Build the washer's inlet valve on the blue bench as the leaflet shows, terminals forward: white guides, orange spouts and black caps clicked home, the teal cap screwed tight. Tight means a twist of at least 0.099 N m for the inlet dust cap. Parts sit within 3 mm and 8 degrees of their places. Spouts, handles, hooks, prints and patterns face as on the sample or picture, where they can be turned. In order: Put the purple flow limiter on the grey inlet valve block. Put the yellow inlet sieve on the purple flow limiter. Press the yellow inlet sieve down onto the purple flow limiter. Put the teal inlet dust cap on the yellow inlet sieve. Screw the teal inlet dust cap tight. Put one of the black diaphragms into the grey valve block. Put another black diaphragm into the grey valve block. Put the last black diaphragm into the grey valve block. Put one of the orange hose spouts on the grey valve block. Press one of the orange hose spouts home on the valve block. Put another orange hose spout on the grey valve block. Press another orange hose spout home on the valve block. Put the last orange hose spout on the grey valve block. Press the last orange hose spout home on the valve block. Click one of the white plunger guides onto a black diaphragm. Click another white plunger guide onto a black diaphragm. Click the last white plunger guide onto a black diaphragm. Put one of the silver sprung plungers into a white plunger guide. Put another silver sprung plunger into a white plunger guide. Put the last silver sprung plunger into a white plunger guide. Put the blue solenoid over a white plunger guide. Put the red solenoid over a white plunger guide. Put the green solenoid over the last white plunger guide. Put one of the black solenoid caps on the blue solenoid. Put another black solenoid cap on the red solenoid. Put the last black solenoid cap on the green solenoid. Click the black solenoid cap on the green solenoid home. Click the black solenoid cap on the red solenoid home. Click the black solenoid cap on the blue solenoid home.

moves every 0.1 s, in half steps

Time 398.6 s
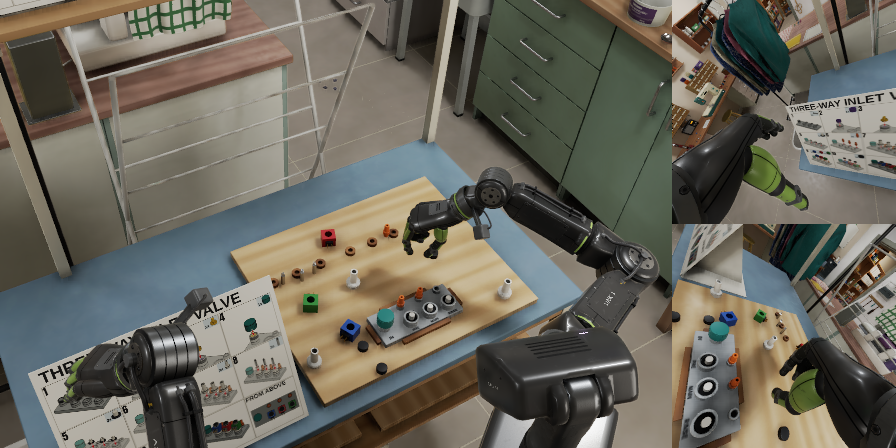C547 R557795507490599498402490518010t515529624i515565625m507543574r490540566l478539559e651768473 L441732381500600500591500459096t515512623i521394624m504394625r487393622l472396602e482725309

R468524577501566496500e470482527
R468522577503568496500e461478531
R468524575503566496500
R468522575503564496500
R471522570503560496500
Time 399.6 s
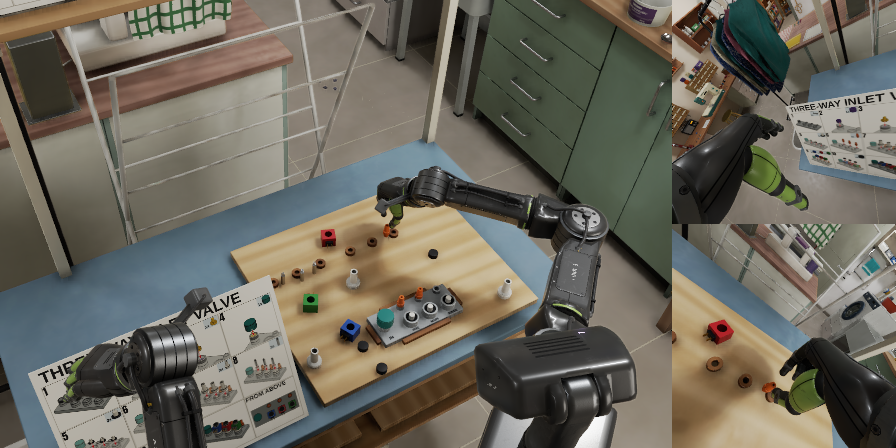C547 R544805539497600506453494588010t515529624i515565625m507543574r490540566l478539559e629759487 L440732381500600500591500459096t515512623i521394624m504394625r487393622l472396602e482725308

R502498498500500500500
hold
hold
R501502496
R501506496
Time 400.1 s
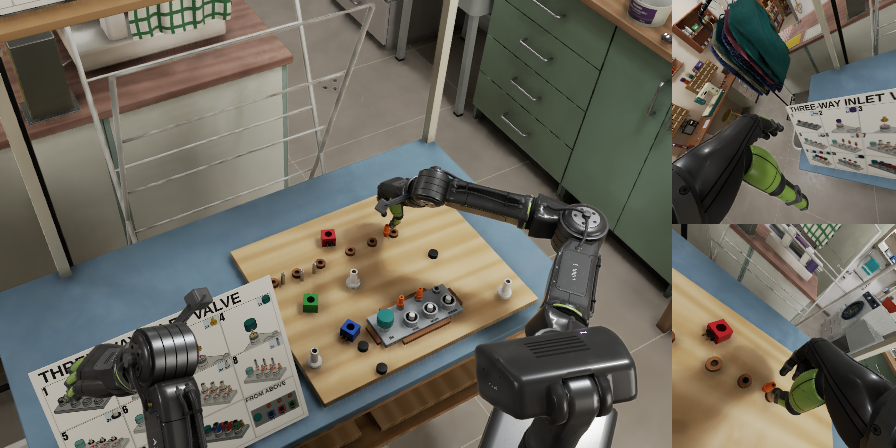C547 R544805539497600506453494588010t515529624i515565625m507543574r490540566l478539559e629759487 L440732381500600500591500459096t515512623i521394624m504394625r487393622l472396602e482725308

R501514496
R500520498
R500520498
R500518498t500504500i500496500
R501514496
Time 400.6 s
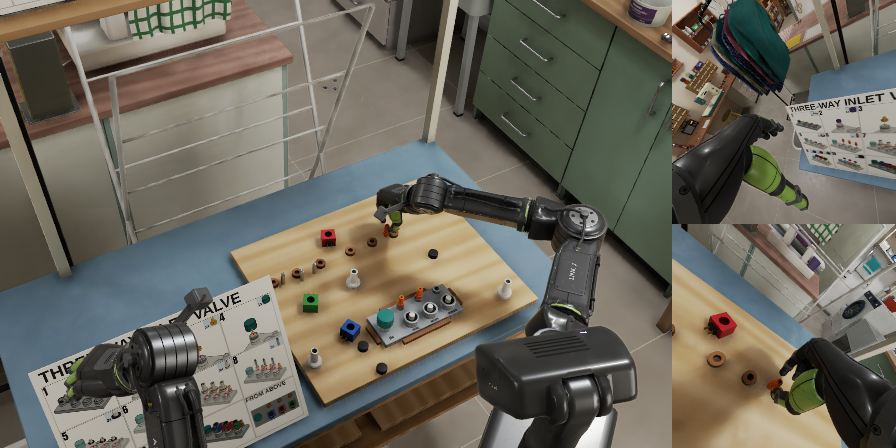C547 R544811539497600506453494588009t515529624i515564625m507543574r490540566l478539559e629759487 L441732381500600500591500459096t515512623i521394624m504394625r487393622l472396602e482725308

R503508496t500504500i500496500
Rt500504500i500495500
R500498498
Rt500503500i500495500
Rt501500500i500499500
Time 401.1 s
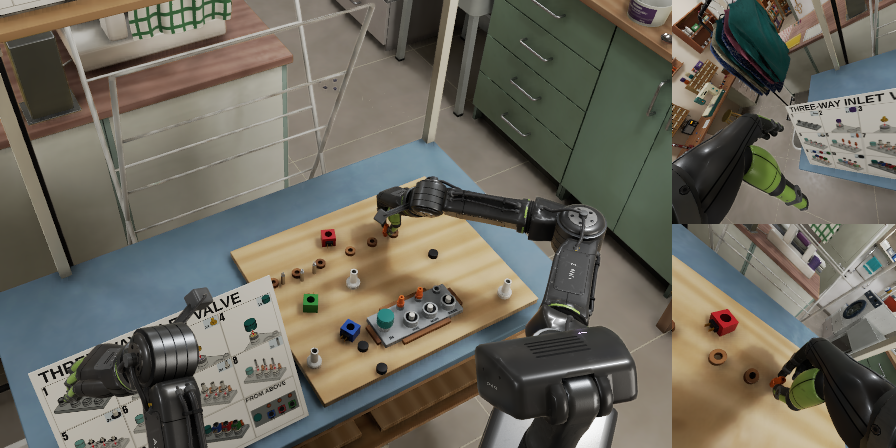C547 R544812539497600506453494588002t515534624i516558626m507543574r490540566l478539559e629759487 L441732381500600500591500459096t515512623i521394624m504394625r487393622l472396602e482725308

Rt501504499i501495498m500500499r500500499
Rt501509497i501491496m500500497r500500497l501501498
Rt501511496i502489496
Rm500500497r500500497l501501497
Rt501511497m500500497r500500497
